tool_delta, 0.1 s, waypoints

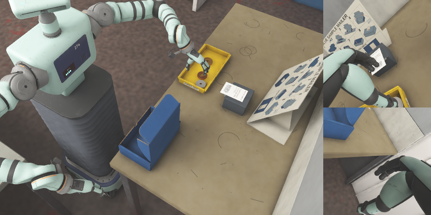R -253 1021 325, 7 100 -1, 100 -7 -5, 62, tips 13 2 105, 18 76 106, 4 77 105. L 164 976 871, 5 100 -4, -93 6 36, 67, tips 12 1 104, 18 -79 105, 3 -79 105. Base. Camera 2063, 0 83 56, 100 0 0

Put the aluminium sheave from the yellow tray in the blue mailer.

R500501500500500500501t500500500i500500500m500500500 L477495517497497474501t500499500i500501500m500501500 B500499500
